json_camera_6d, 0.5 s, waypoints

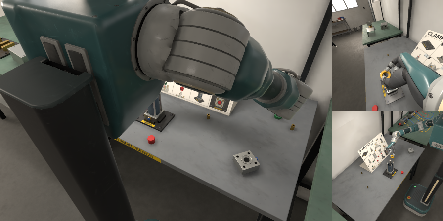R -37 -144 925, -63 72 31, -36 -61 70, 9, tips 16 30 124, 16 63 124, 6 45 63, -10 43 56, -22 42 51. Base. Camera 771, -6 -74 -67
{"arm": {"position": [-0.037, -0.144, 0.925], "rotation": [-0.694, -0.332, -0.639, -0.355, -0.615, 0.704], "gripper": 0.009, "thumb": [0.016, 0.030, 0.124], "index": [0.016, 0.063, 0.124], "middle": [0.006, 0.045, 0.063], "ring": [-0.010, 0.043, 0.056], "little": [-0.022, 0.042, 0.051]}, "base": [0.000, 0.000, 0.000]}

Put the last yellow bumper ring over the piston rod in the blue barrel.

{"arm": {"position": [-0.062, -0.157, 0.939], "rotation": [-0.690, -0.326, -0.646, -0.368, -0.610, 0.701], "gripper": 0.000, "thumb": [0.016, 0.033, 0.123], "index": [0.016, 0.060, 0.123], "middle": [0.006, 0.045, 0.063], "ring": [-0.011, 0.042, 0.057], "little": [-0.022, 0.041, 0.051]}, "base": [0.000, 0.000, 0.000]}
